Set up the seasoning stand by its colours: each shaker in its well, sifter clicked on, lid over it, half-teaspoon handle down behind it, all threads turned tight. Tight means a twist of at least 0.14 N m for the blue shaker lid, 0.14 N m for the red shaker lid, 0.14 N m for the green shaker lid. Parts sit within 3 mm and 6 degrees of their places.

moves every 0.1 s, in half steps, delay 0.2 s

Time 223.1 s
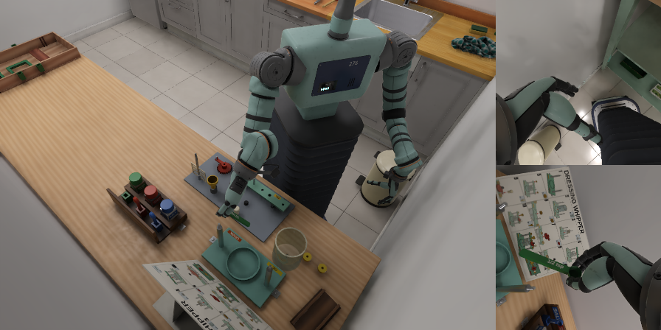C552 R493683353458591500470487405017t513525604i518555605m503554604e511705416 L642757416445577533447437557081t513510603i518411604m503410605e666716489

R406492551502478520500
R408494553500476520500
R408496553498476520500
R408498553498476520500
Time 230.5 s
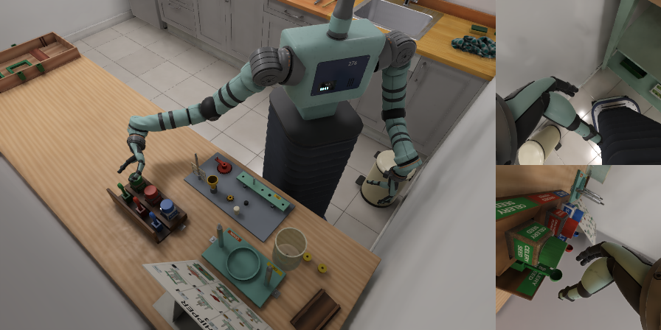C552 R404722410446533423577484439066t513501605i518579606m503579605e476700474 L641757417445577533447437557081t513510603i518411604m503410605e666716489

R558444528
R552452522
R540462516
R528474510
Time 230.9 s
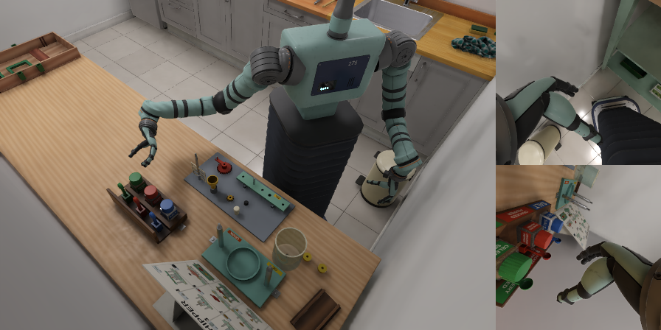C552 R416710417445533423577483438070t513498604i518580605m503581605e487704487 L641757417445577533447437557081t513510603i518411604m503410605e666716489

R516484506496500502500
R508492502
hold
hold
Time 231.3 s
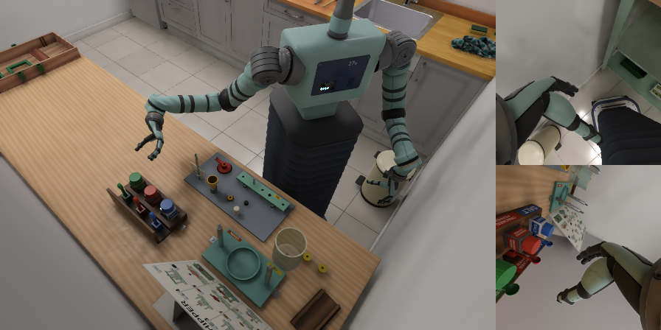C552 R421705420445531423577483438070t513498604i518580605m503581605e492704492 L641757417445577533447437557081t513510603i518411604m503410605e666716489

hold
hold
hold
hold
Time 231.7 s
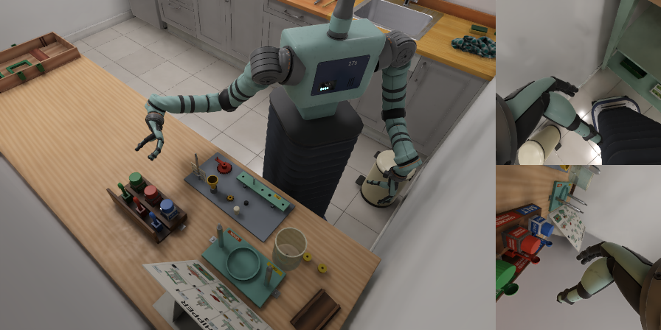C552 R421705420445531422577483439070t513498604i518580605m503581605e492705492 L641757417445577533447437557081t513510603i518411604m503410605e666716489

hold
hold
hold
hold
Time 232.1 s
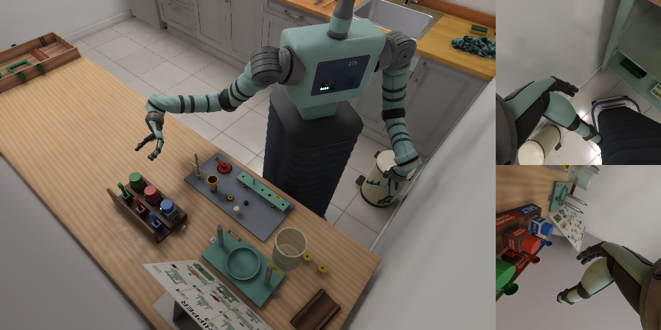C552 R421705420445531422577483439070t513498604i518580605m503581605e492705492 L641757417445577533447437557081t513510603i518411604m503410605e666716489

hold
hold
hold
hold
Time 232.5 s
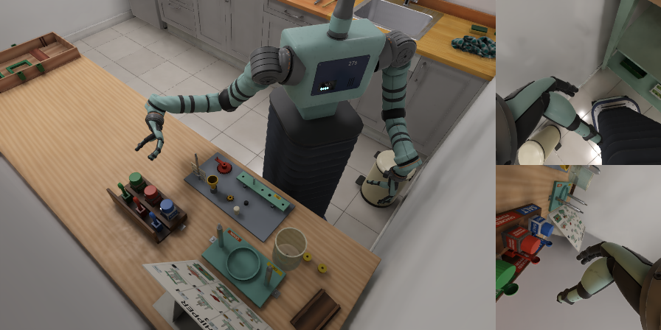C552 R421705420445531422577483439070t513498604i518580605m503581605e492705492 L641757417445577533447437557081t513510603i518411604m503410605e666716489

done
